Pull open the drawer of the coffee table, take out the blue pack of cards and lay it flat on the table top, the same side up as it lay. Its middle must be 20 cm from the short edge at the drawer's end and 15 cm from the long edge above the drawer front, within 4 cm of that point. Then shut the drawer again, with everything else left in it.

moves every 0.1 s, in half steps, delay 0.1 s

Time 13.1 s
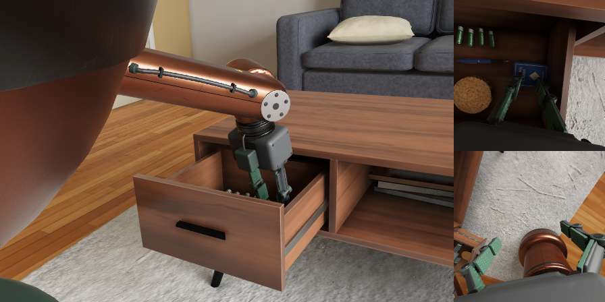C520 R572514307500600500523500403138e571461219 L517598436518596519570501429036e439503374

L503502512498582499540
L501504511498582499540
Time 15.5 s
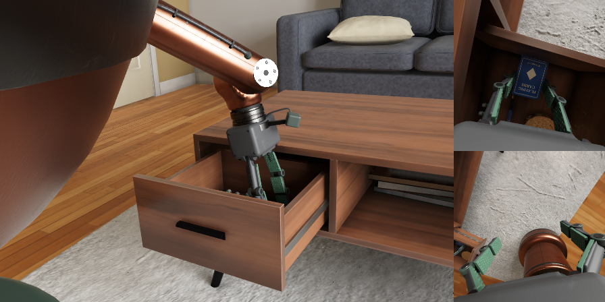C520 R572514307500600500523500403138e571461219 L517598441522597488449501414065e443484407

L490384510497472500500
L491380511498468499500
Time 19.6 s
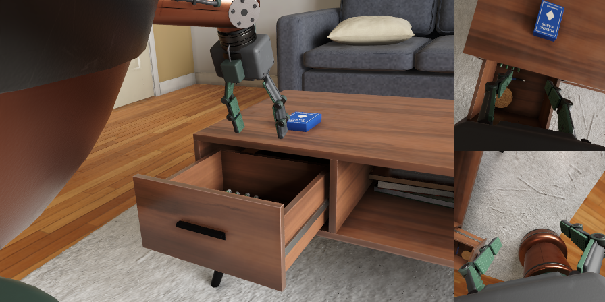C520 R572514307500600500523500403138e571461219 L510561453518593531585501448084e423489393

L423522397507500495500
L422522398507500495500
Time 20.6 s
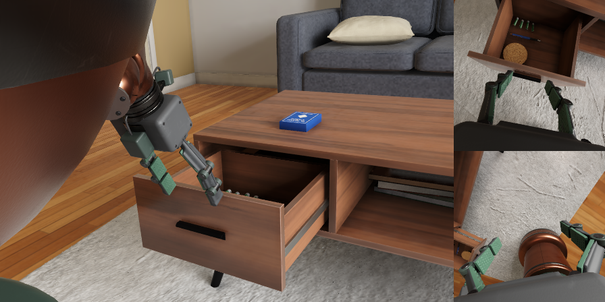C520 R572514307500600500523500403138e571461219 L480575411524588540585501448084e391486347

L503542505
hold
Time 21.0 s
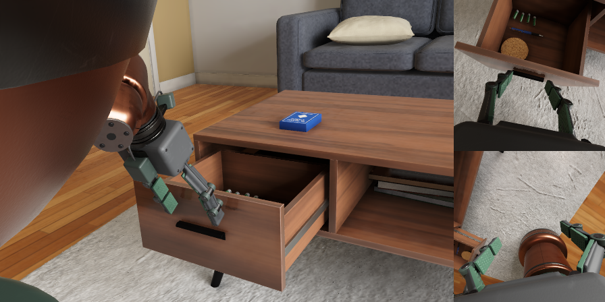C520 R572514307500600500523500403138e571461219 L480582411524588541585500448084e395489345

L504502511
L510502520
L518502532
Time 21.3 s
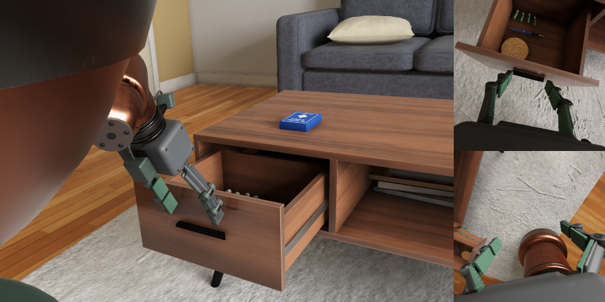C520 R572514307500600500523500403138e571461219 L480582412524588541585500448084e395489345

L523504539
L534504557
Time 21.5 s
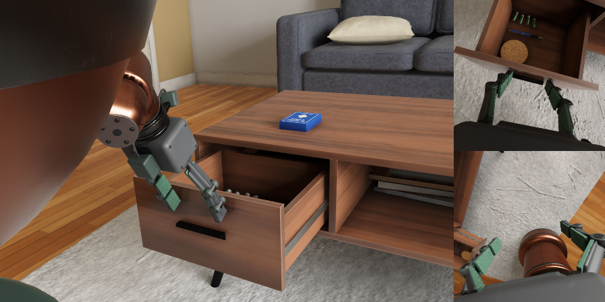C520 R572514307500600500523500403138e571461219 L481582414524588540585500448084e396489347

L548504575
L557504593e543514585
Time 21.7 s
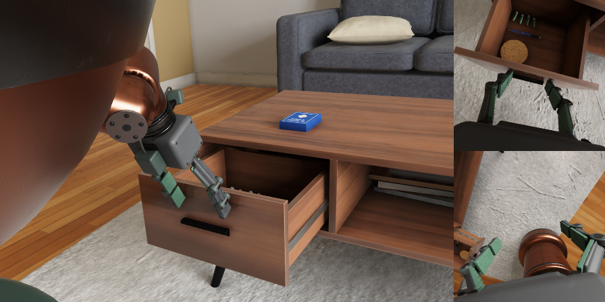C520 R572514307500600500523500403138e571461219 L484582418524588540585500448084e398490351

L564504603
L569502610
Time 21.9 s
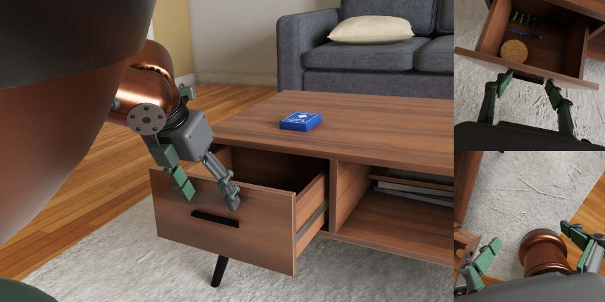C520 R572514307500600500523500403138e571461219 L488582425524588540585500448084e402492358

L569502610
L566502607
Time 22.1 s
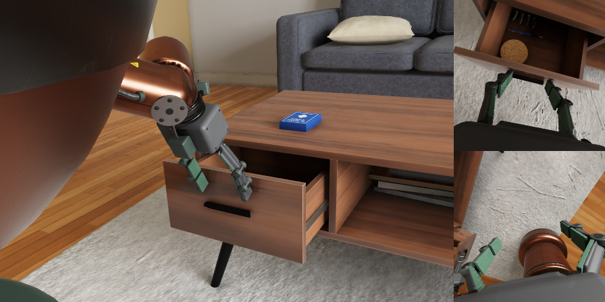C520 R572514307500600500523500403138e571461219 L494582435524589540585500447084e407493367

L562502599
L553500585
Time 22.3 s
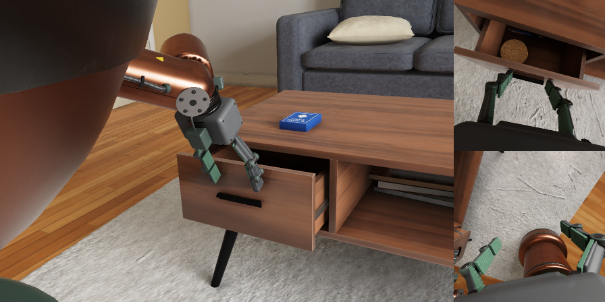C520 R572514307500600500523500403138e571461219 L500582444524589540585500447084e414494375

L543500569
L530500552
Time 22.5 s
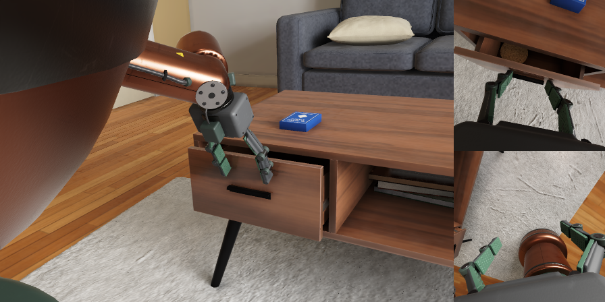C520 R572514307500600500523500403138e571461219 L505582452524589540585501447084e420494381

L524500541
L520500533
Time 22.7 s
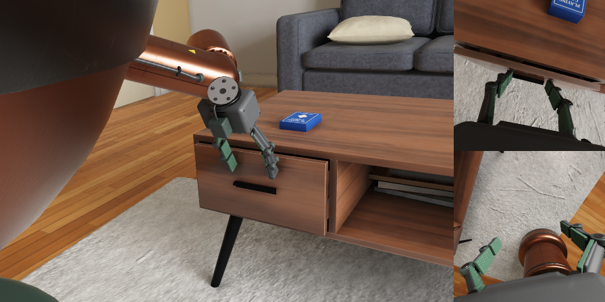C520 R572514307500600500523500403138e571461219 L508582457524589540585501447084e424494384

L518500529
L513500523
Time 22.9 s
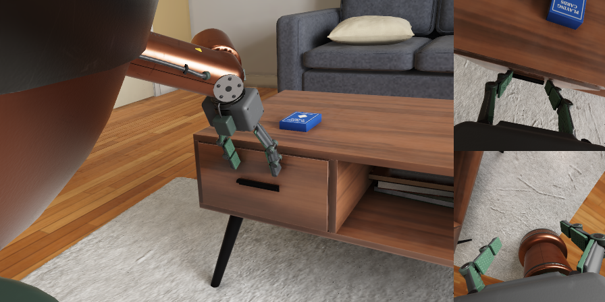C520 R572514307500600500523500403138e571461219 L509582459524589540585501447084e426494386

hold
hold
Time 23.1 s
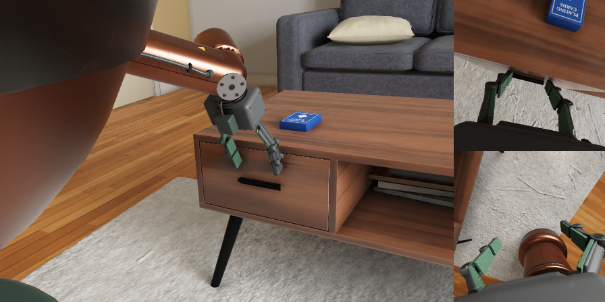C520 R572514307500600500523500403138e571461219 L510582460524589539585501447084e427494386

hold
hold
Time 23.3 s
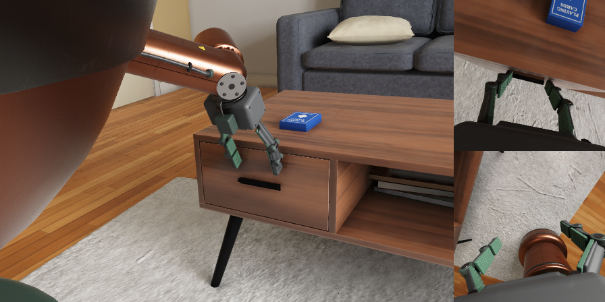C520 R572514307500600500523500403138e571461219 L510582460524589539585500447084e427494387

L500494500502500497513
L488488483
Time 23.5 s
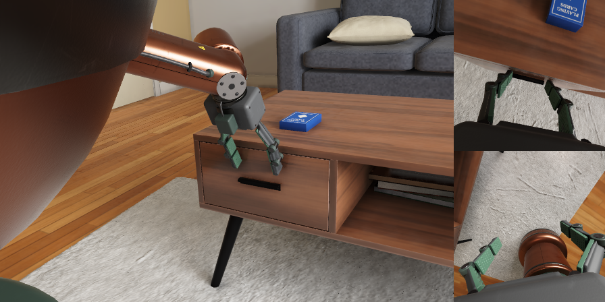C520 R572514307500600500523500403138e571461219 L510582460524589539585500447084e427494387

L472478458
L457476431e428490459
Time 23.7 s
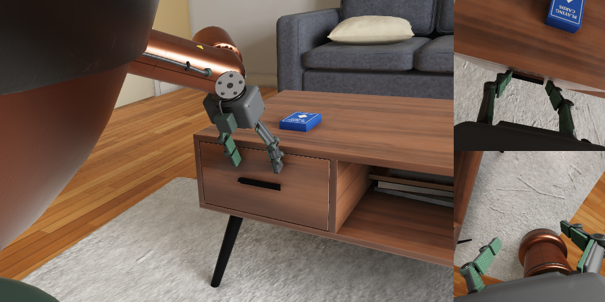C520 R572514308500600500523500403138e571461219 L509581460525588540585500447090e425494386

L452474425e423486455
L454476429e428484456
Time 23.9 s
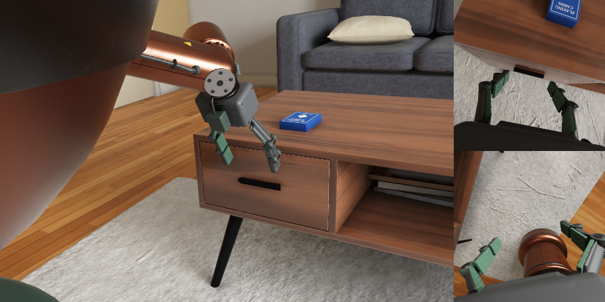C520 R572514307500600500523500403138e571461219 L506578454525588540585500447097e419493382

L462482442e443486463
L473488456e458488472
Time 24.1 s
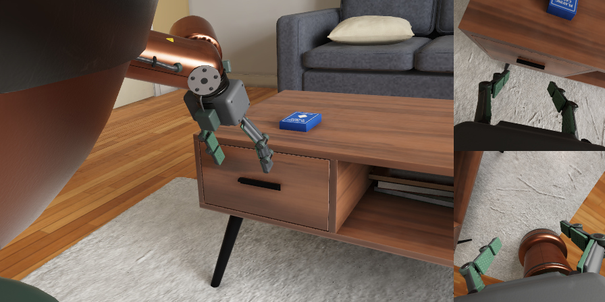C520 R572514307500600500523500403138e571461219 L502575447525588540585500447097e413492378

L486494476e476490486
Le488494496
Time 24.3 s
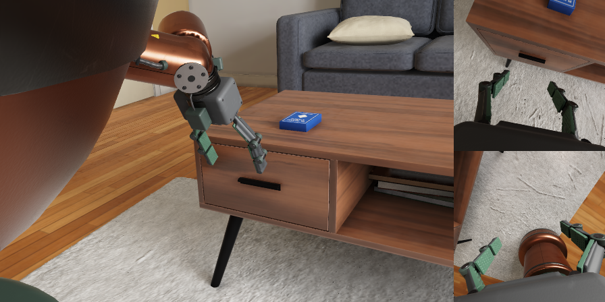C520 R572514307500600500523500403138e571461219 L499573442525588540585500447097e409491374

hold
hold
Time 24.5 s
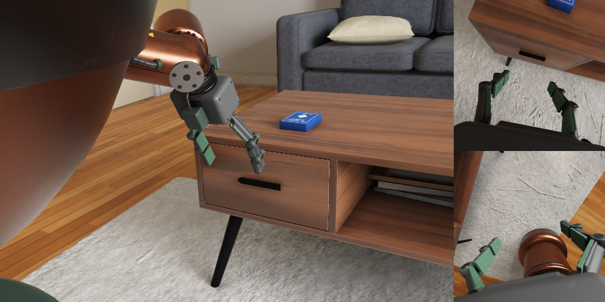C520 R572514307500600500523500403138e571461219 L498573441525588540585500447097e408491373

hold
hold
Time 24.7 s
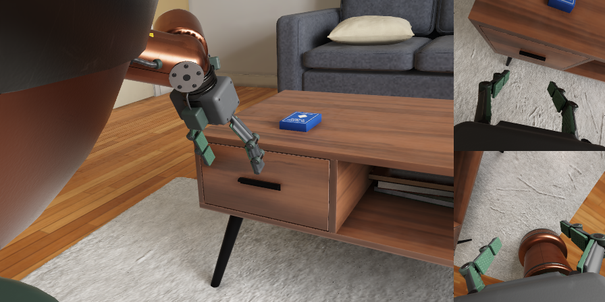C520 R572514307500600500523500403138e571461219 L498573441525588540585500447097e408491373

hold
hold
